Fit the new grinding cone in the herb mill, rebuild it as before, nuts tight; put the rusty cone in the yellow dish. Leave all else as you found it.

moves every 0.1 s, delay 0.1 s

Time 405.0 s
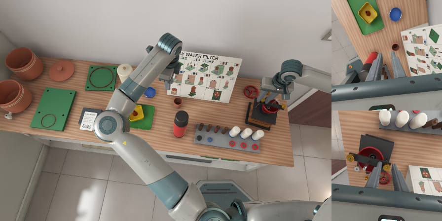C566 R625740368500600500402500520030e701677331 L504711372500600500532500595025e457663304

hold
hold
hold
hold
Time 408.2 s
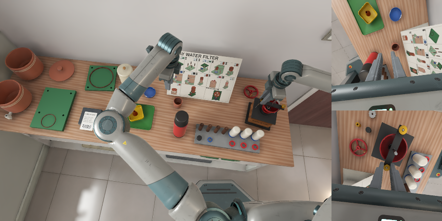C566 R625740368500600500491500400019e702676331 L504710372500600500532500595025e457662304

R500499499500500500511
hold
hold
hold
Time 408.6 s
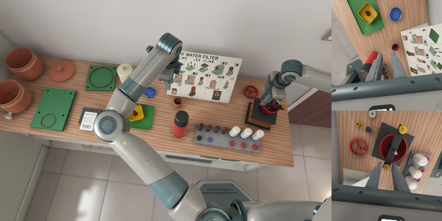C566 R625740368500600500491500400030e701676331 L504711372500600500532500595025e457662304

R501499499500499500500
R501499499500484500500e500499500
R501500499500462500500
R501500499500445500500
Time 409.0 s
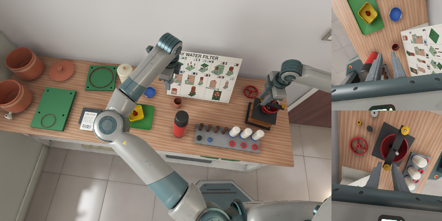C566 R625740368500600500510500400030e701675331 L504710372500600500532500595025e457662304

R501500499500437500500e500502500
R501499499500435500500
R501499499500435500500
R501499499500435500500
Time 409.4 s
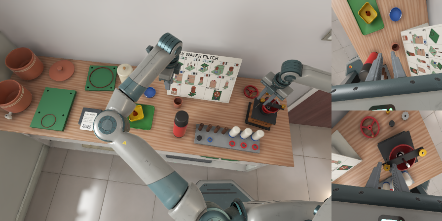C566 R625740368500600500571500429030e702675331 L504711372500600500532500595025e457662304

R501499499500435500500e499500501 Le502502502
R501499499500435500500
R500499498500435500500
R500499499500435500500
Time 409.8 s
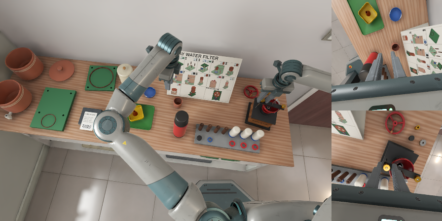C566 R625740368500600500600500502030e702676331 L504711372500600500532500595025e457662304

R501499499500435500500e498501501
R501499499500435500500
R501499499500435500500
R501500499500435500500
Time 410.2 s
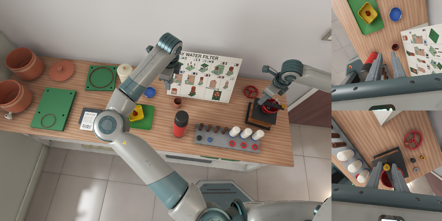C566 R625740368500600500560500580030e702676331 L504711372500600500532500595025e457662304

R501500499500435500500e498500501 Le502502502
R501499499500435500500
R500499499500435500500
R500499499500435500500
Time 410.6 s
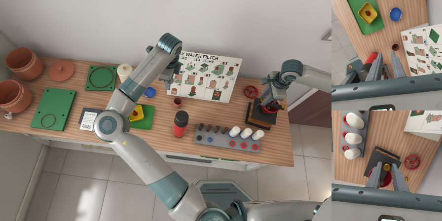C566 R625740368500600500483500599030e702676331 L504711372500600500532500595025e457662304

R501499499500435500500e498502501
R501499499500435500500
R501499499501436500500
R501500499500451500500e499500500 Le502501502
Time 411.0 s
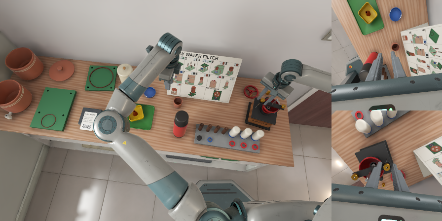C566 R625740368500600500423501564030e701677331 L504710372500600500532500595025e457662304

R501499499500473500500
R500499499500490501500
R500499499
hold
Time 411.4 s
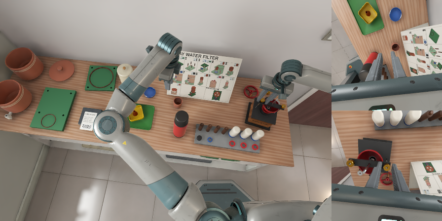C566 R625740368500600500406500535030e701676331 L504711372500600500532500595025e457662303

R501499499500500500470
hold
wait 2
R501499499500501500500
R501499499500516500500
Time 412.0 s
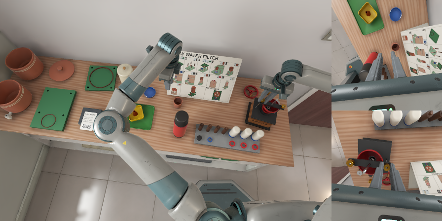C566 R625740368500600500406500535019e702676331 L504711372500600500532500595025e457662304

R501499499500538500500
R501499499500555500500
R501499499500563500500e498500501
R501499499500564500500 Le502503503
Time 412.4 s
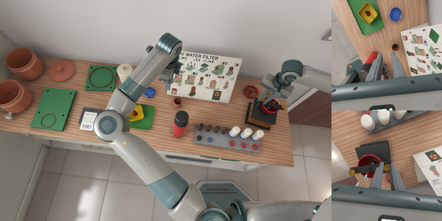C566 R625740368500600500432500573019e702677331 L504711372500600500532500595025e457662303

R501499499500565500500
R501499499500564500500e498500501
R501499499500564500500
R501499499500564500500
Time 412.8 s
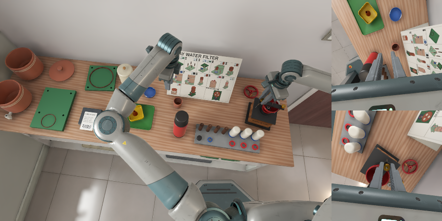C566 R625740368500600500505500600019e702677331 L504711372500600500532500595025e457663304

R501499499500565500500e497498501 Le502502502
R501499499500565500500
R501499499500565500500
R501499499500565500500
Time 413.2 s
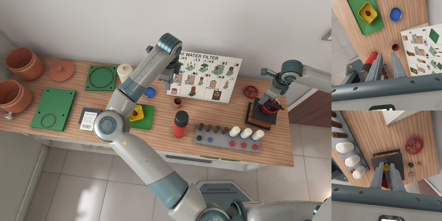C566 R625740368500600500569500573019e702676331 L504711372500600500532500595025e457663304

R501499499500565500500e498500501
R501499499500564500500
R501499499500564500500
R501499499500565500500e498499501 Le502501502
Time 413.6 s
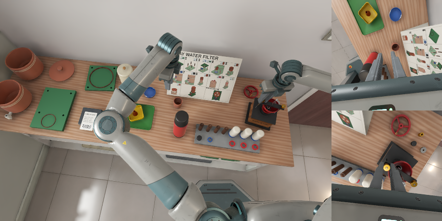C566 R625740368500600500600500501019e702676331 L504710372500600500532500595025e457663304

R501499499500565500500
R501499499500565500500
R501499499500564500500
R501499499500556500500e498500501
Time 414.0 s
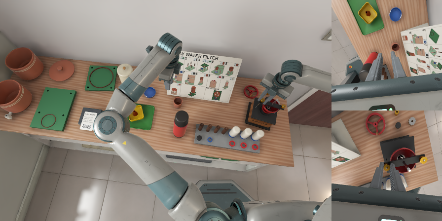C566 R625740368500600500571500429019e702676331 L504711372500600500532500595025e457663304

R501499499500544500500
R501499499500528500500
hold
hold
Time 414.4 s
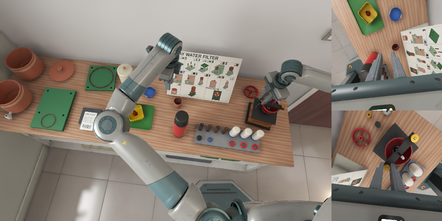C566 R625740368500600500522500402019e702676331 L504711372500600500532500595025e457662304

hold
R501499499500502500512
hold
hold
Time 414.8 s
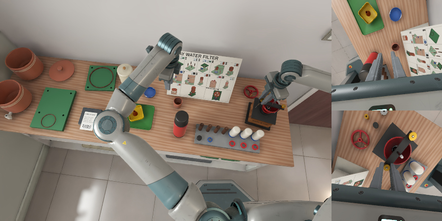C566 R625740368500600500518500402031e702676331 L504711372500600500532500595025e457662304

R500499499
hold
R500494499
R501486499
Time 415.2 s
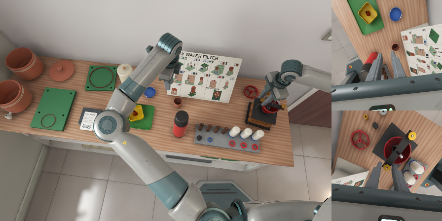C566 R625740368500600500517500401031e702676331 L504711372500600500532500595025e457662304

R501472499
R501458499
R503455498500492500500e498475499
R507460496500481500503e502479497
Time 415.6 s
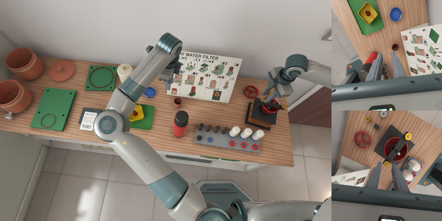C566 R625730368500600500517500402031e701671331 L504711372500600500532500595025e457662304

R514472494500466500500e509487494
R522483491500454500500e516495491
R528493490500447500500
R530497488500444500500
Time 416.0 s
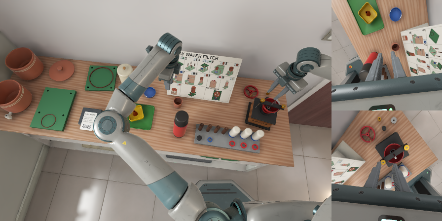C566 R630721366500600500557500418034e705665329 L504711372500600500532500595025e457663304

R530499488499443500500
R530500488499442500500
R530502489499443500500
R529504489500443500500e522507485
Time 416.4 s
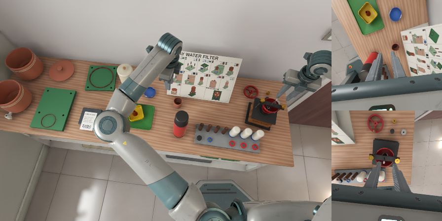C566 R641720362500600500597500475034e714668324 L504710372500600500532500595025e457663304

R525508491500448500500
R518511493500454500500
R511510495500468499500
hold
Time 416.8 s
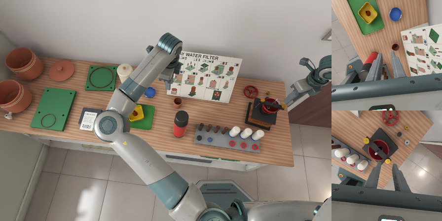C566 R649724359500600500592500540034e722672318 L504710372500600500532500595025e457663304

hold
hold
hold
R500506499
R500513499
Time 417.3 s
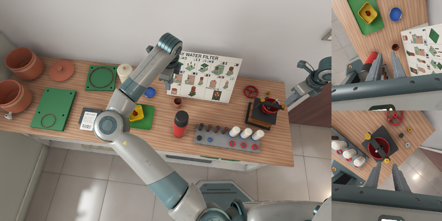C566 R650725359500600500590500544034e722672318 L504711372500600500532500595025e457663304

R500523499
R501528499
R501529499
R501525499
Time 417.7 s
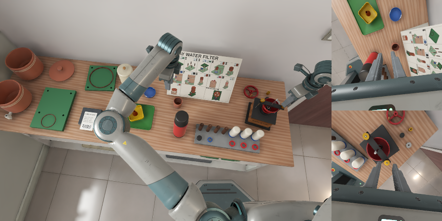C566 R650733359500600500590500544034e723677318 L504711372500600500532500595025e457663304

R500519499
R500514499
hold
R500503499
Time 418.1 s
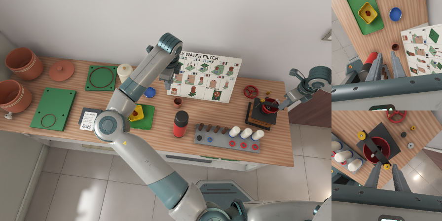C566 R650740359501600500590500544034e723681318 L504710372500600500532500595025e457663304

hold
R500499499500500500466
hold
hold
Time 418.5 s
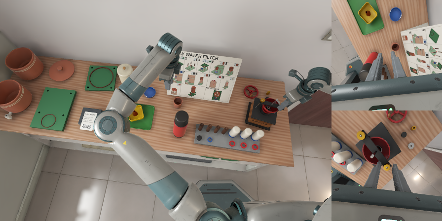C566 R650741359501600500590500544020e723681318 L504710372500600500532500595025e457663304

hold
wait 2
R500499499500509501500
R500499499500519500500e499498501
R500499499500527500500
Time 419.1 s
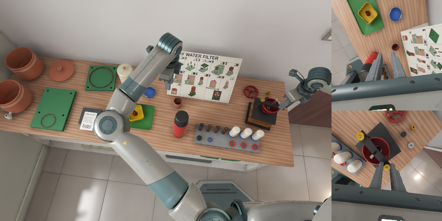C566 R650741359500600500593500536020e723681318 L504710372500600500532500595025e457663304

R500499499500527500500
R500499499500519500500
hold
hold
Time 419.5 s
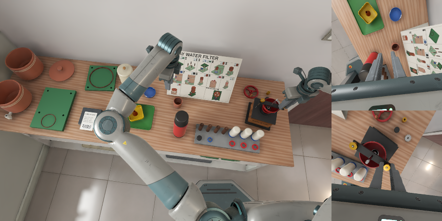C566 R650741359500600500599500512019e723680318 L504711372500600500532500595025e457663304

hold
R500499499501514500500
R500499499501528500500
R500499499500537500500
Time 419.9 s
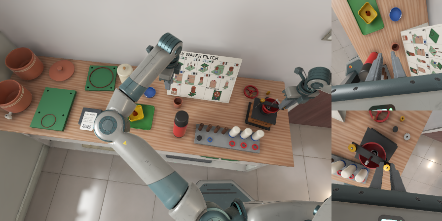C566 R650741359500600500600500498019e723680318 L504710372500600500532500595025e457663304

R500499499500538500500
R500499499500527500500
hold
hold
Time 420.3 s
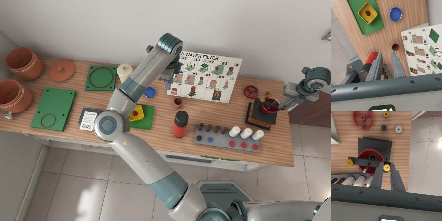C566 R650741359500600500594500465018e723681318 L504710372500600500532500595025e457663304

hold
hold
R501499499500502500512
hold
hold
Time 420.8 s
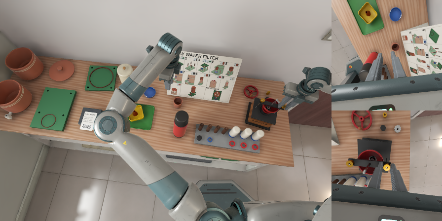C566 R650741359500600500593500464031e723681318 L504710372500600500532500595025e457663304

hold
R500495499
R500489499e499492501 Le502500502
R501480505500499500500
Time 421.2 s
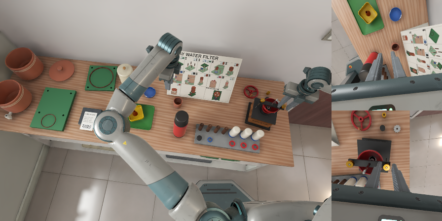C566 R650740359500600500593500463030e723681318 L504711372500600500532500595025e457663304

R504473517500497500500
R507475535500494500500
R511483553500491500500
R513495566500489500500
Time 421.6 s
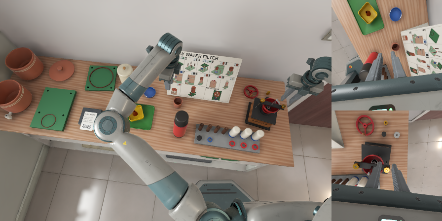C566 R652731370500600499595500469030e719675321 L504710372500600500532500595025e457662304

R515504571501488500500e467499523
R514518567501488500500e467506522
R512535557502488500500e469514519
R509553541502489500500
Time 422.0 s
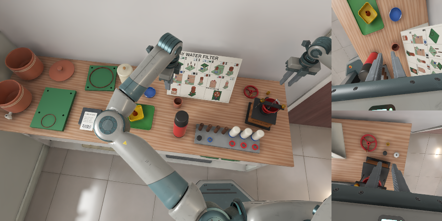C566 R656734392500600498598500481030e711676326 L504710372500600500532500595025e457663304

R507568525502490499500
R504571512502492499500
R502568504
R501556500
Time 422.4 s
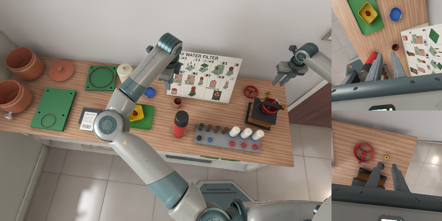C566 R657760401500600499600500493030e704689330 L504711372500600500532500595025e457662304

R501540499e494521500
R501524499e495511501
hold
R500503499
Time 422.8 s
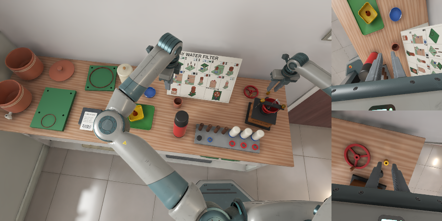C566 R658771401500600500600500493030e703694329 L504711372500600500532500595025e457662303

hold
hold
R500505499
R500512499
R500520499
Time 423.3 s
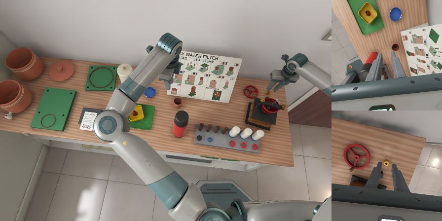C566 R657773401500600500600500493030e702695329 L504710372500600500532500595025e457662304

R500523499
R500520499
R500514499
R500506499
